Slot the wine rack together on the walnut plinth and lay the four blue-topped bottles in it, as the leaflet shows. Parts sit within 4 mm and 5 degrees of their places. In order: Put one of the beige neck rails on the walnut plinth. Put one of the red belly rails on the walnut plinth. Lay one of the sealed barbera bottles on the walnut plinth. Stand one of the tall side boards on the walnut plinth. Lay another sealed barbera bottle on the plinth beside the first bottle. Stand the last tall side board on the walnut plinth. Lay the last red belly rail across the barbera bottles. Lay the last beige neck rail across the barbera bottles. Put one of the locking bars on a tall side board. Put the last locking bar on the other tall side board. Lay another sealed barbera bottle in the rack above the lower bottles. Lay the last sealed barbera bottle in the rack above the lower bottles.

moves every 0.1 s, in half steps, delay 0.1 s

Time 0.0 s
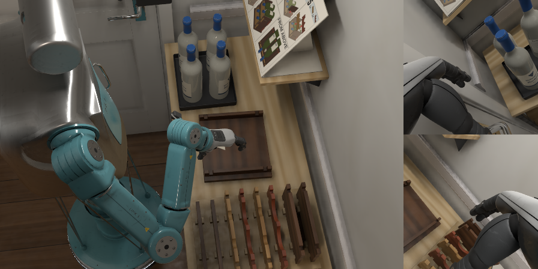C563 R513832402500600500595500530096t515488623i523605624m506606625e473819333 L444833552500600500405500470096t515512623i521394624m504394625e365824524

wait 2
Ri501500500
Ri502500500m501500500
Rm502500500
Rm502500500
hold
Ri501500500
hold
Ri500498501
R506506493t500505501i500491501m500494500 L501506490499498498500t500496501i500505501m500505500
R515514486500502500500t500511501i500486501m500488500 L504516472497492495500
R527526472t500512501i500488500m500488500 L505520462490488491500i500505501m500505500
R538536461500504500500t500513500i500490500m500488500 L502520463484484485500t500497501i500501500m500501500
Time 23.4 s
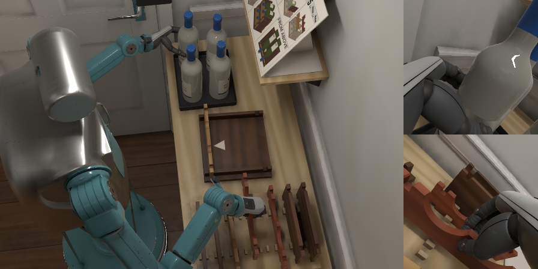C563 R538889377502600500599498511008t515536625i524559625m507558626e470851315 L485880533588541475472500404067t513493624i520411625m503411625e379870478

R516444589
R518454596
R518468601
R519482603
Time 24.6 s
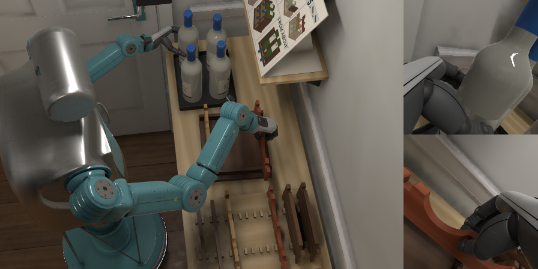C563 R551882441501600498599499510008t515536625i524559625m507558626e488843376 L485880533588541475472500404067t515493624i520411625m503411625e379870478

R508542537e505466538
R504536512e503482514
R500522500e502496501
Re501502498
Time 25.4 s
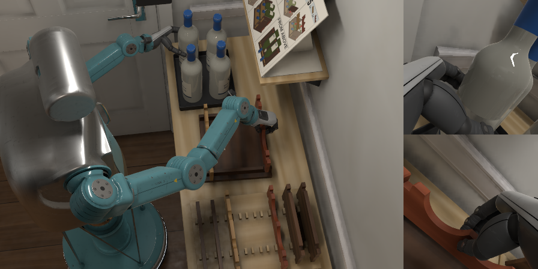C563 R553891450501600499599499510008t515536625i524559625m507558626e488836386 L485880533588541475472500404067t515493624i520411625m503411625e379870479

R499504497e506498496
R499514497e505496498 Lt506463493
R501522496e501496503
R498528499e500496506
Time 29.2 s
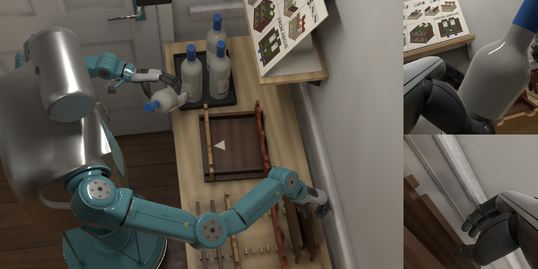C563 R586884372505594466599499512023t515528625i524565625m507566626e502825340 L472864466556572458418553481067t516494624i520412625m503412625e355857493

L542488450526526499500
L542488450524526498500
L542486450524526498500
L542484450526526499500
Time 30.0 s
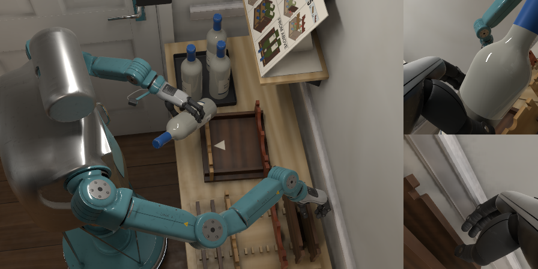C563 R586884372506594466599498512023t515528625i524565625m507566626e502825340 L490862445541586470420550534067t516494624i520412626m503413625e394862500

L542486450524524498500t500462493i500522498m501511498e594488484
L543486448524526498500e594480484
L542486450526526499500e591472485
L541488458525526501500
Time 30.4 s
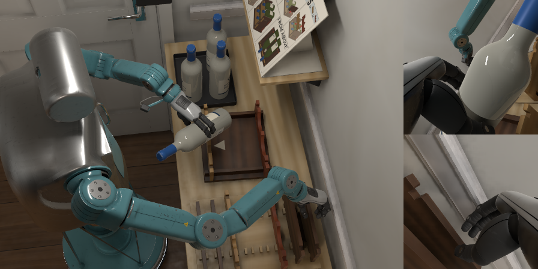C563 R585884372506594466599498512023t515528625i524565625m507566626e502825340 L499861434537591479429542557067t516494624i520412626m504413625e414860497

L540492468523524500500
L541496481524524498500
L543500493526526499500
L543504510525526501500
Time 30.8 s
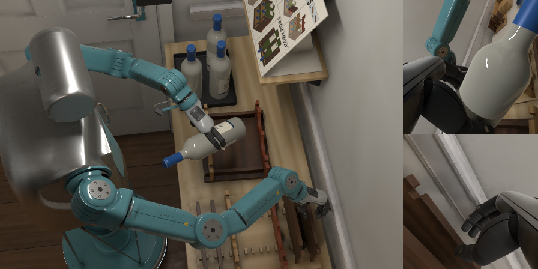C563 R586884372506594466599498512023t515528625i524565625m507566626e502825340 L508861426534594490442529576067t516494624i521412626m504412625e430852494

L545510523525524501500
L545514538524524498500
L545518551524526498500
L545522564525526501500
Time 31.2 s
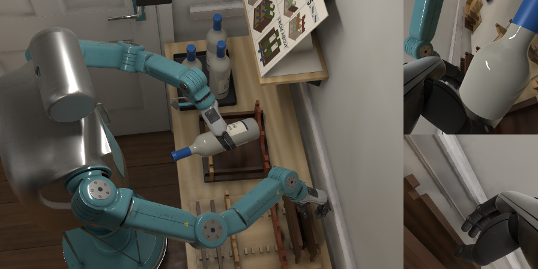C563 R586884372506594466599498512023t515528625i524565625m507566626e502825340 L518865431533595502458513590067t516494624i521411626m504412625e440843494

L546526572527524502500
L545528579528524500500
L545528579526524499500
L539528572523522500500
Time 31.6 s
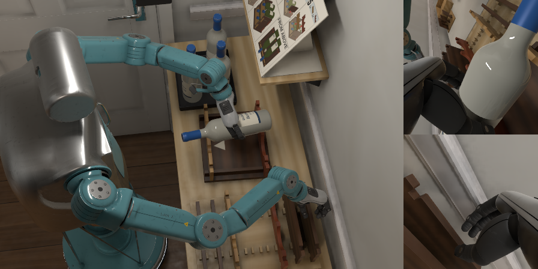C563 R586884372506594466599498512023t515528625i524565625m507566626e502825340 L529872447533593514475494597067t516494624i521411626m504412625e446835495

L533526561522520499500
L520524537513512499500
L508520518507506498500
L501510503
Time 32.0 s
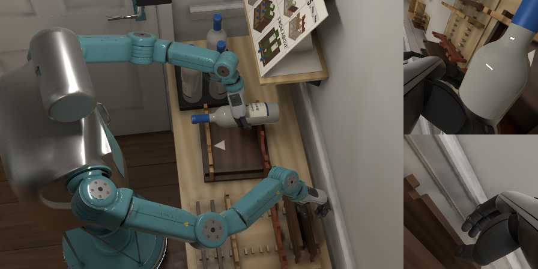C563 R586884372506594466599498512023t515528625i524565625m507566626e502825340 L536880460536591522489481597067t516494624i521411626m504412625e451829491

hold
L499492497t499463493
hold
L498494499
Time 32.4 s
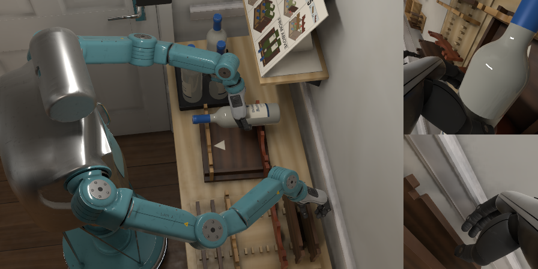C563 R586884372506594466599498512023t515528625i524565625m507566626e502825340 L537882460536590523490479597067t516493624i521411626m504411625e451830490

L498502499501502496500
L499510497501504492500
L499518497501506492500
L501520498501506492500
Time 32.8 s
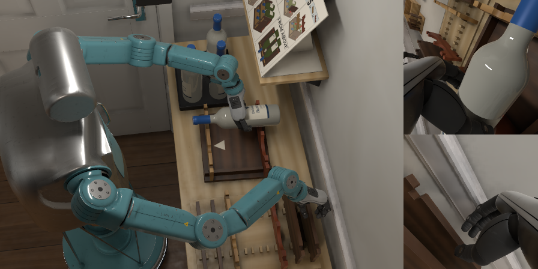C563 R586884372506594466599498512023t515528625i524565625m507566626e502825340 L537884460540589522491479597067t515493624i521411626m504411625e450831491

L501524498500504494500
L498524499
L496522499
L499514497
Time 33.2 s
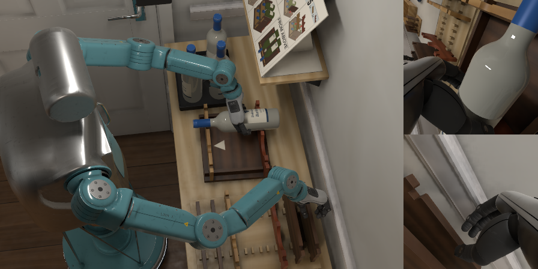C563 R586884372506594466599498512023t515528625i524565625m507566626e502825340 L537891460543588522493479598067t515493624i521411626m504411625e449834489

L499504497
hold
hold
L500500500t499481498i500512500m500506499
L500498500t501500500i500501500m500501500
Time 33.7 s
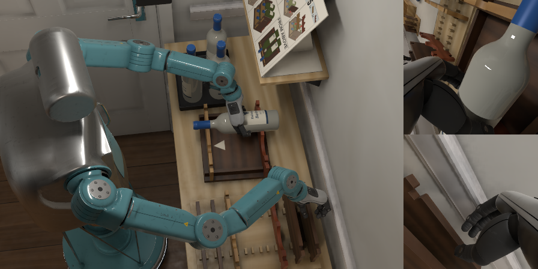C563 R586884372506594466599498512023t515528625i524565625m507566626e502825340 L537893460543588522493480598067t515493624i521411626m504411625e449835488

Lt500501500i500499500m500499500
L500496500t500501500i500498500m500498500
Lt499501500i500498500m500497500
L497496501t500502500i500497500m500497500
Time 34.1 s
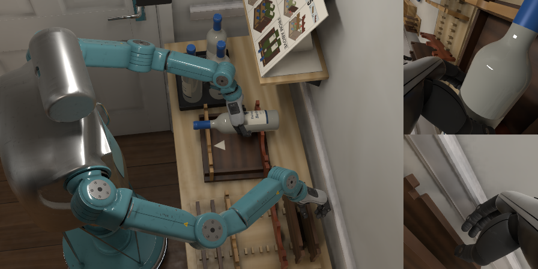C563 R585884372506594466599498512023t515528625i524565625m507566626e502825340 L537892460543588521493480598072t516496624i521409626m504410625e449835488

L499482497t500507500i500494500m500495500
L499464491t500505500i500495500m500497500
L496452488498500499500t500502500i500499500m500499500
L492450488496496500500t500503500i500497500m500497500
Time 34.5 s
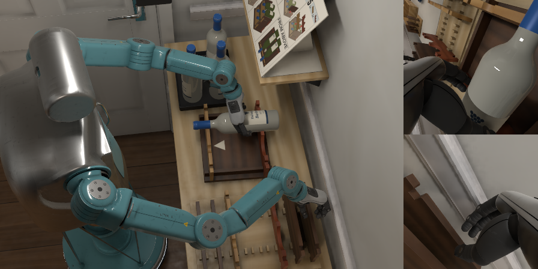C563 R585884372506594466599498512023t515528625i524565625m507566626e502825340 L537888459543588522493480598082t515502624i521403626m504405625e449834489

L482468491490490503500i500498500
L472486494484484503500i500499500m500497500
L463498497478480502500
L457500495475476504500i500501500
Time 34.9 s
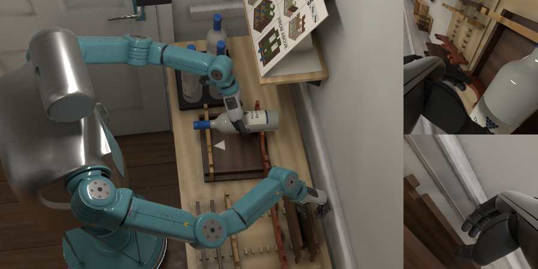C563 R585884372506594466599498512023t515528625i524565625m507566626e502825340 L533881457541589519486486598087t515504624i521401626m504403625e446835494

L455500496475474504500
L453500495473474503500
L453500495473476503500e446528531
L455500496475476504500
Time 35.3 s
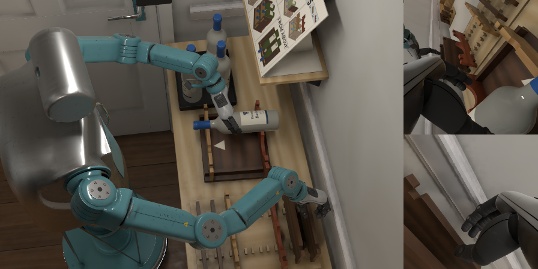C563 R585884372506594466599498512023t515528625i524565625m507566626e502825340 L524881456536593509468504595087t515505624i521402626m504402625e435843501

L455500496475476504500
L453500495473474503500
L453502495473474503500
L453502495474476505500
